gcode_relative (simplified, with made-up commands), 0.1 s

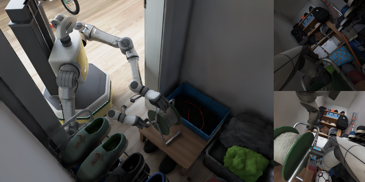R 551 -459 352, 80 -26 -54, 41 -41 81, 0, tips 17 40 134, 19 54 135, 7 48 71, -11 45 64. L 659 -425 482, 63 -46 -62, -45 44 -78, 0, tips 19 -52 130, 26 -58 135, 6 -49 132, -11 -60 130. Camera 508 -1105 1541, -1 62 -79, 100 -3 -3

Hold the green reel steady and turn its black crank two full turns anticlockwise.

T1 G91 G1 X-0.1 Y3.2 Z-5.5
T1 M100 (thumb) -1.1 -3.1 0.5
T1 M100 (index) -0.6 3.8 0.9
T2 G91 G1 X0.1 Y0.1 Z0.0
T2 M100 (index) 0.2 1.7 0.9
T2 M100 (ring) 0.0 1.5 0.0
